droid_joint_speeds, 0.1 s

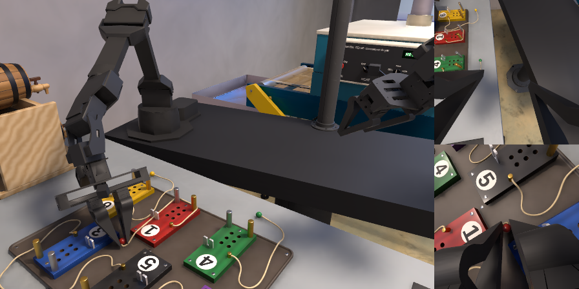R joints 22 34 82 28 45 124, 552 -193 12, 20 45 -87, 88 -47 -4, 10. L joints 38 3 98 37 70 86, 312 128 181, -20 -56 -80, -87 49 -12, 66. Camera 884 157 394, -81 -41 -42, -45 89 0

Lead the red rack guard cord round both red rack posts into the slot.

[0.00, 0.00, -0.01, -0.01, 0.00, 0.01, 0.62, 0.00, 0.00, 0.00, 0.00, 0.00, 0.00, 0.00]
